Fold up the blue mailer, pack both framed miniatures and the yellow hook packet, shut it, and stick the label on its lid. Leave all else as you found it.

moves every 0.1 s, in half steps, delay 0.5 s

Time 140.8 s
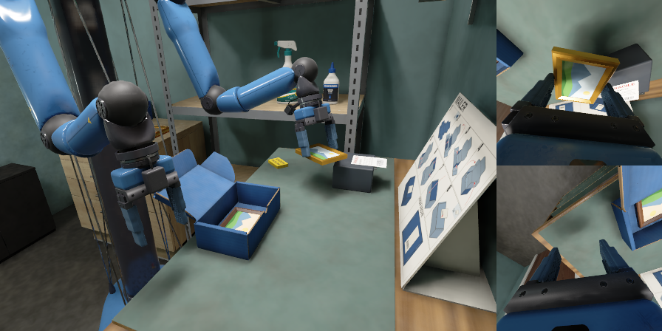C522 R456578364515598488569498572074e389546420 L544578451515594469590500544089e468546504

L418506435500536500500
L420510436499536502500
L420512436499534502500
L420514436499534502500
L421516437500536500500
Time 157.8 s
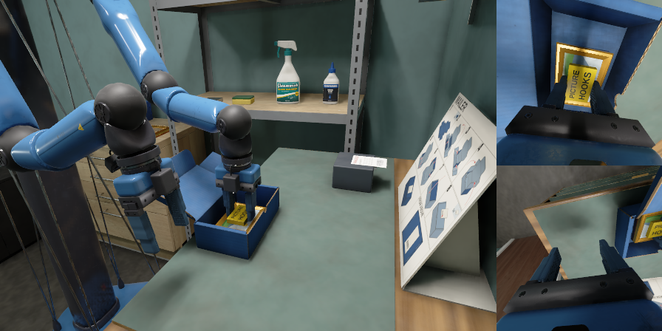C522 R459579361518598492540500591074e379546397 L489599407500600500592500462044e435528465

hold
hold
hold
hold
hold
hold
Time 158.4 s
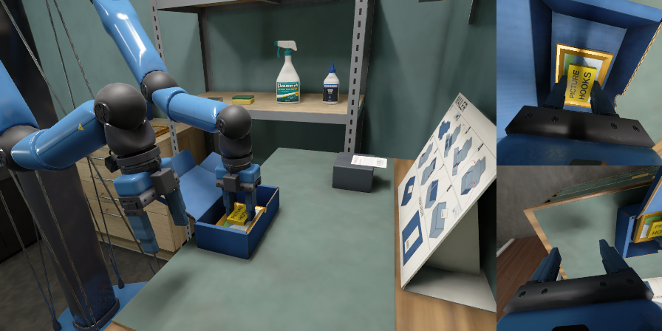C522 R459579361518598492540500591074e379546397 L489599407500600500592500462052e435528465

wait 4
R491504511523506493495 L500466500493484515500
R485506521544514485500 L501434506488468528495
R481506526554516482500 L510430530484458537500
R481508526554516482500 L516442557482454541500
R481508526553516483495 L520456574481452542500
R482508529553516483500 L518470577482452545495
R483508527554516482495 L514482568482452545500
R483506524554516482500 L510488556483452543495
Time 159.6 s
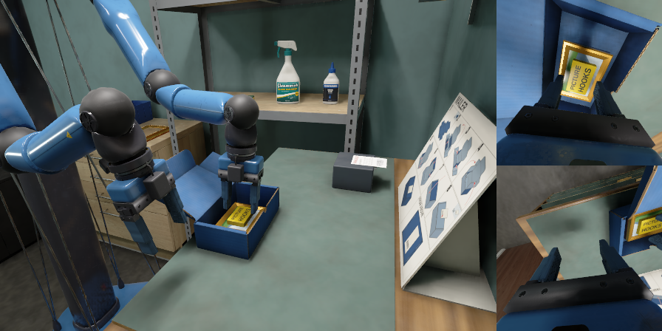C522 R457579363523597507545483588074e377546396 L489592407490599495596508473058e438527466

R481506523554516482495 L502494550483452543500
R480508525554514482500 L497496547481452542495
R481508526553514483495 L490496546481452542500
R483506527553516483500 L483496546481452542500
R483506527554516482495 L477498545481452542500
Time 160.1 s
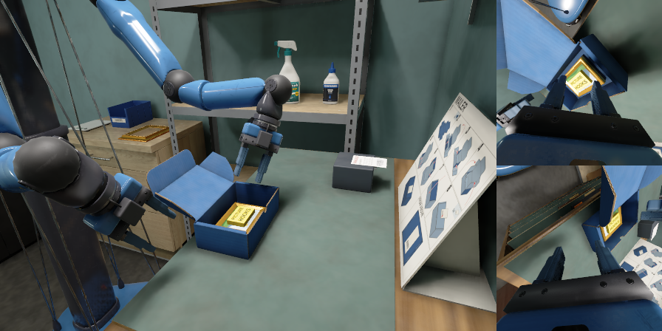C522 R452582371543577548549436559059e368548395 L494581425461586466589545512048e446530482

R484506523548516483500 L474500543482452541500
R490504513530510490494 L468502541482452541500
R495502504 L466506540481452542500
L464512539481454542500
L462518538481454542500
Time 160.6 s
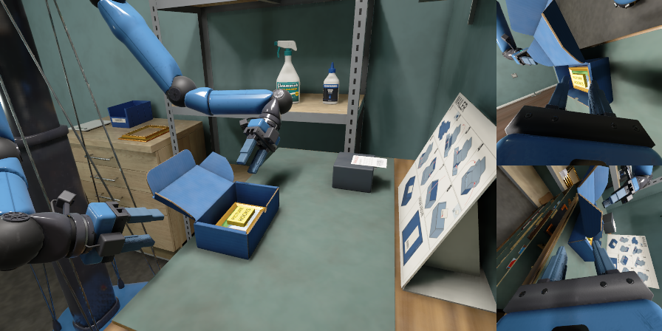C522 R447584377562536570541409511049e361550397 L492580438455559433551579534038e442537497

L461520540481452542500
L465518537483454539500
L477510521488472523500
L491502506496492507500
hold
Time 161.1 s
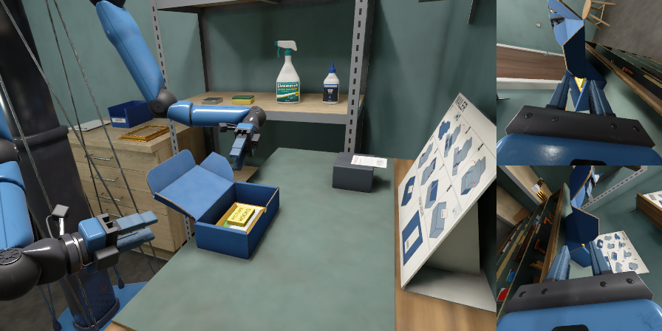C522 R445585381569514571533407486038e359550399 L484581450475529408499595531038e421548508

hold
hold
hold
hold
hold
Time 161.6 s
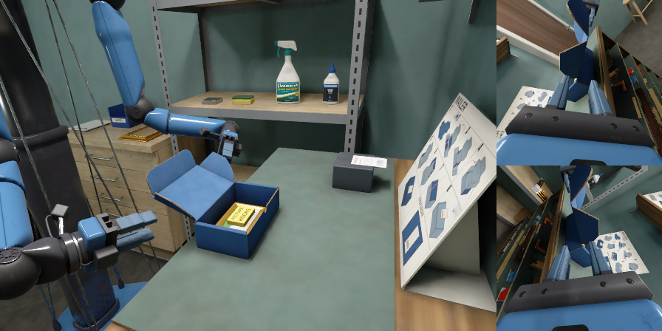C522 R445585381569514571534407486038e359550399 L476584457499514401466593513038e402551510

hold
R509502524499500494500 L489502477498500496500
R517502548498500492500 L477504453497500493500
R519494552 L477496450499500494500
R520484543498500499500 L484486457
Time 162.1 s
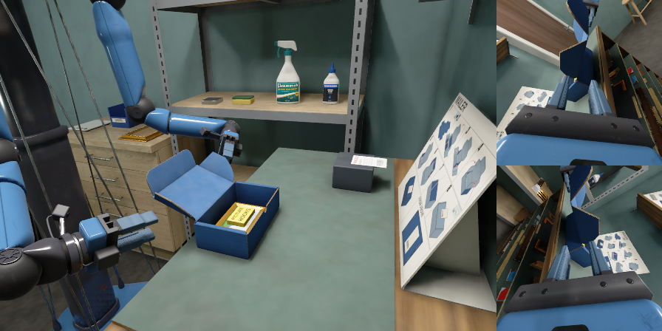C522 R445585381569514571534407486038e359550399 L477585457498514401467593514038e402551510

R521484539 L487484457
R520488540 L485486456
R519494542 L485492456
R519496542501500498471 L484498457498500499471
R515498540 L482500461
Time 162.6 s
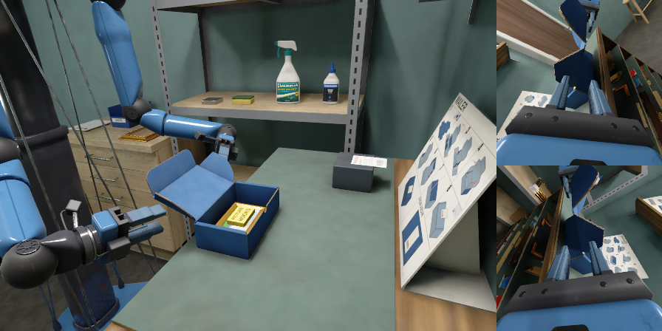C522 R448585389569513571530406487038e357551403 L473585449499513401470594513038e398552509

R511502535 L484500469
R506504520 L492502483
R501504506 L497504493
R499506502 L498506499500500500497
R497506501 L498504499
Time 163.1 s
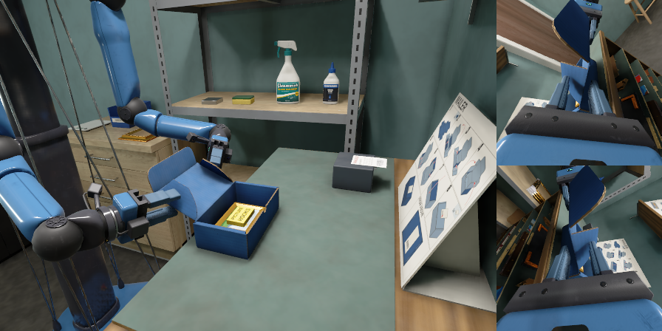C522 R454582400569513571530405487038e354551407 L469582437499513401470595512038e395552509

R499506502 L497506498
R499506502497498501497 L498506499503500499500
L498504499
hold
hold
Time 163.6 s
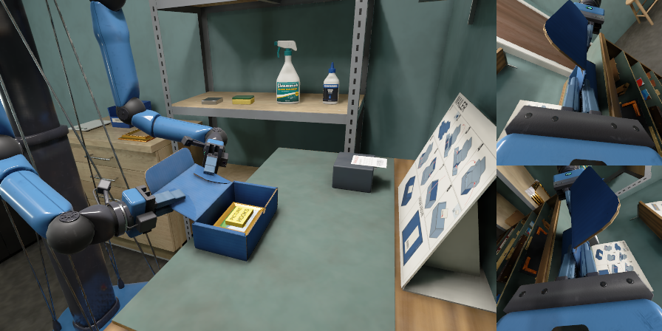C522 R455583405570512571530406486011e353552408 L467583433499512401470595511008e394552509

hold
hold
hold
hold
hold
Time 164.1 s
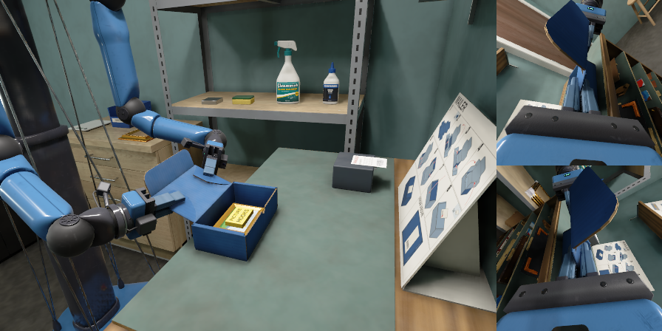C522 R455584405570511571530406485011e353552408 L467584433499510401470595510007e394552509

hold
R501502503494500501540 L498502499506500499540
R501502503494500501540 L499502497506500499540
R501502503494498501540 L499500497506502499540
R500502500496498500540 L499500497506502499540
R501500498498500499540 L500500500503500499540
R501500498499500502533 L500502500502500501540
R500500500499500502500 L500500500502500501528
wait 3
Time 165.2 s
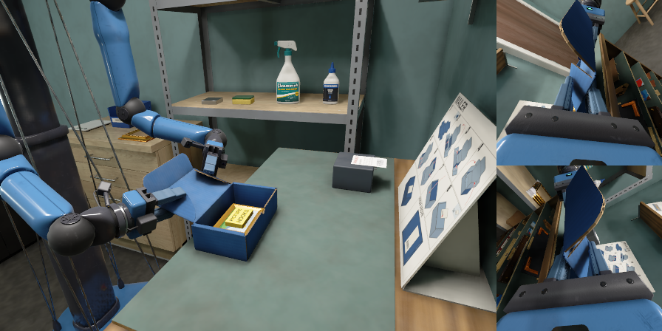C522 R455584405569512571530405487043e353552408 L466584433499512401470595512034e394552509

hold
R500498500
hold
hold
R500498500 L501498498
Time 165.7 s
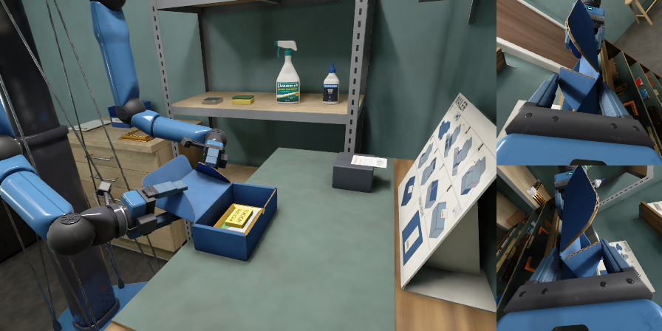C522 R455584405569513571530406487076e353552408 L466584433499513401470595512075e393552509

R503494499 L503492499
R503488499 L503488499
R504486498 L504486498
R504486498 L504486498
R504486498 L506486499
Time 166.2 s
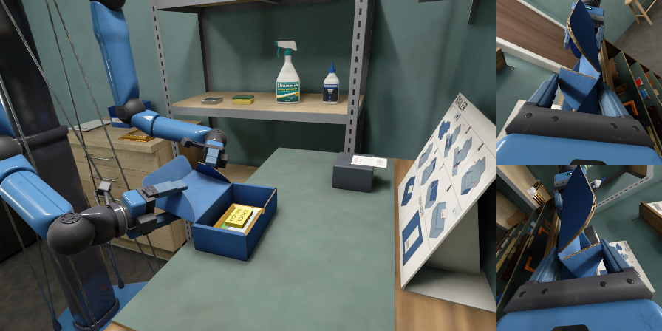C522 R455584405569513571530406488076e353552408 L466584433499513401470595512075e393552509

R503488499 L504486500
R504488500 L503486499
R506488499 L503488499
R501492498
R500496500 L501498498
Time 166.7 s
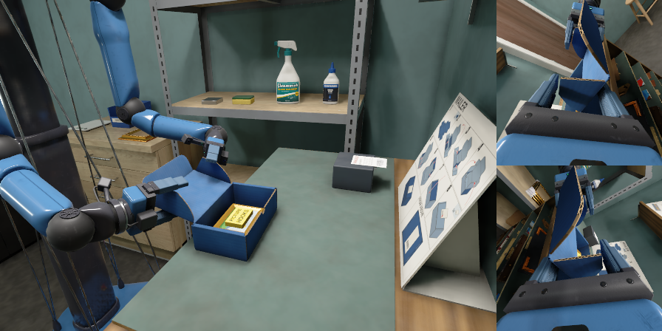C522 R456581405569513571530406487076e353552408 L467581432499513401470595513075e394552509

hold
hold
hold
R481502458499500497500 L515500544498498496500
R465502420496498495518 L532502581501500491460
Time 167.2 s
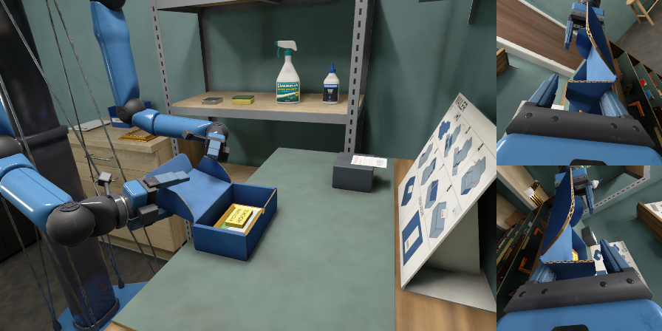C522 R457578404569513571530406488076e353552408 L468578432499513401470595513075e394552509

R460502421487494494500 L552500572517508484460
R461502441475488494500 L567498544536518480460
R467502466460482496500 L576498521547524477461
R469500485447476495500 L578500506554528474500
R468500494440474494500 L573502489556528474500
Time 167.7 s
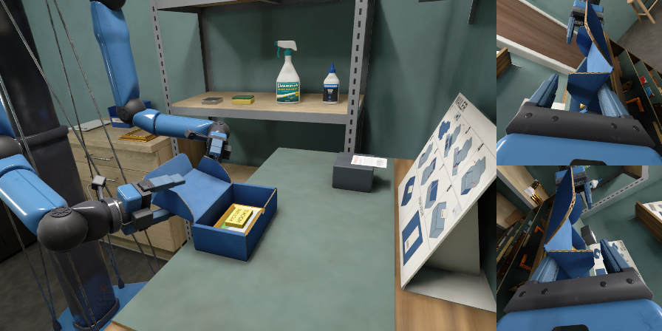C522 R454578398569512571529405488076e354551407 L471578438500512401472595512075e394552509

R467500496439474495500 L563506473555528473500
R467500496441474496500 L557510458555528473500
R468500499442474495500 L553514446554526474500
R469500500442474495500 L545528446548524476500
R470500503441474496500 L538538458540520480500
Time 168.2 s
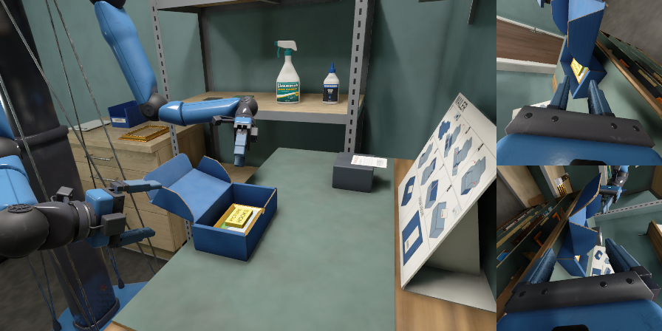C522 R444579387559535573523406526094e357551403 L490578446487549414498587550035e415549507

R469498509444470496500 L521524478523510489500
R465498518448464496500 L506506494
R462500528453460497500 L499500502501500498500
R459500536454456498500
R461500540455454500500
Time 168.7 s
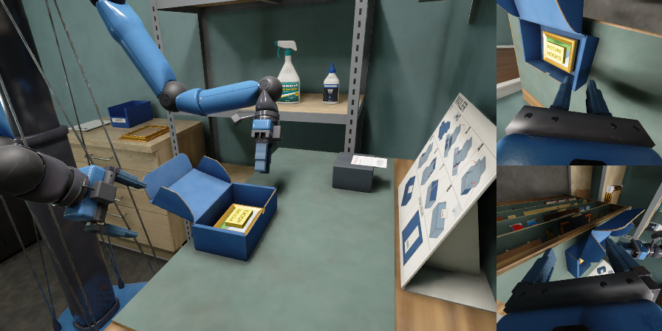C522 R436579386545570555506436577094e353552408 L504584434486586451532550580030e437539493

R466500540457454501500 L500500500
R472500541458454500500
R480500547457454497500
R489502559457454494500
R499502570459454491500
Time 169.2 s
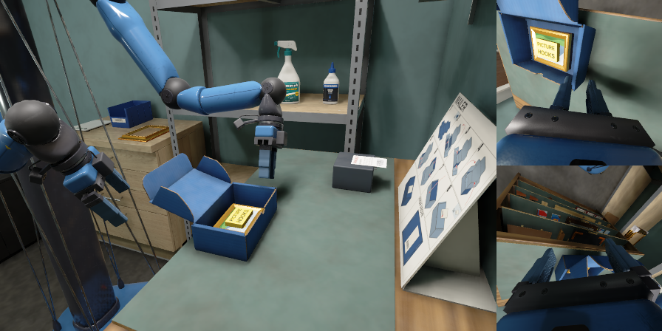C522 R425579393532590530471479593094e344551415 L506586432488590458536544583030e440536489

R512504576460452489500
R524504576461452487500
R532500562467460489500
R535498545476470492500
R525498525489484495500
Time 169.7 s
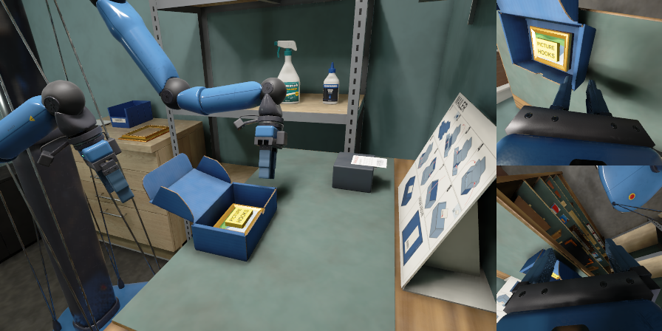C522 R420579407527596502433517572094e330550414 L506586432488590458535544583030e440536489

R506498509497494498500
hold
R498500499
hold
hold
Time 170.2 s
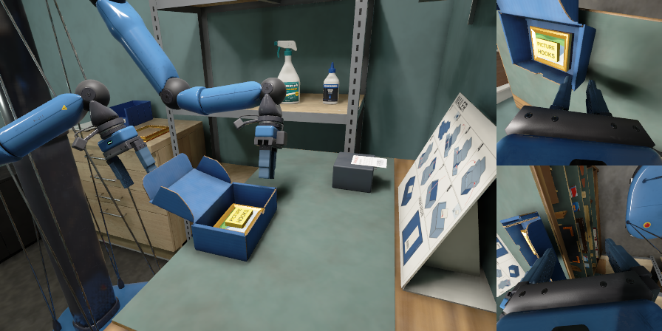C522 R427579423539591484416542535094e333550405 L506586432488590458535544583030e440536489

hold
hold
R504496498 L497518501
R508494498 L496536502
R511492497 L496538502
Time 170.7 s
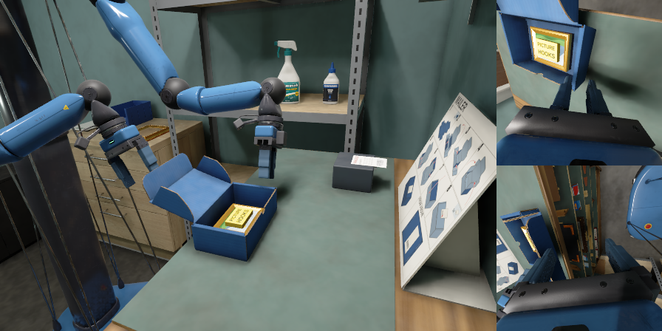C522 R427579423540591484416542534094e334550405 L506586432488590458535544583030e440536489

R515488495 L499530502
R530470490 L499518502
R547452482 L499518502
R560446476
R568452474
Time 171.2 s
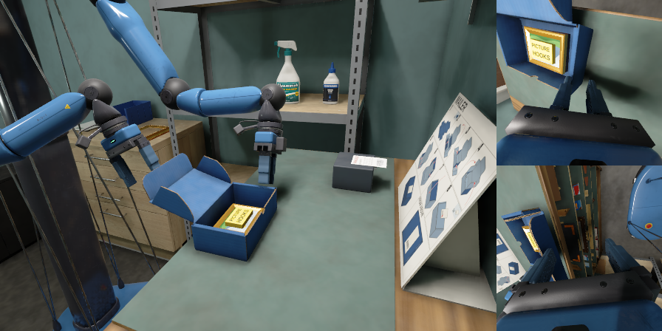C522 R429578423539591484416542534094e335550405 L506591432488590458535544583030e440536489

R572460472
R575468471
R576480469501500503500
R578490469501502506500
R581498468504502509500
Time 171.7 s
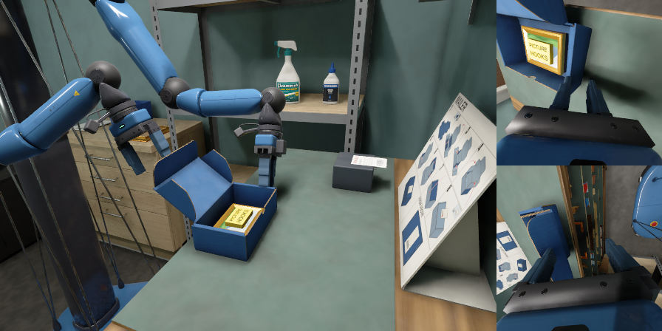C522 R439567419540590485416543534094e346552410 L506592432488589456535545582030e440536489

R579506467506500513500
R577518467507500516500
R573530470506500518500
R563540473506500520500
R553546479510500522500
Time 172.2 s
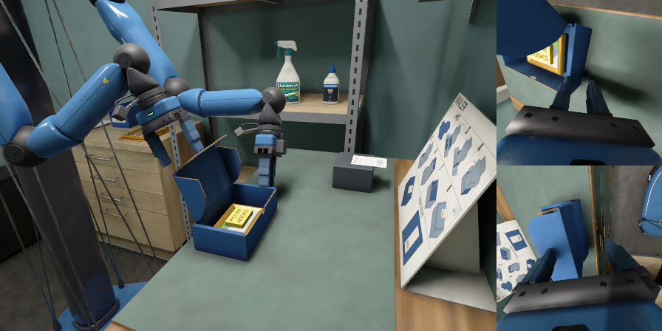C522 R460561411537592485415540534094e369550413 L506592432488589456535545582030e440536489

R541550483511502523500
R529554487509502524500
R516558493509500524500
R507558497510500522500
R501550498507500519500
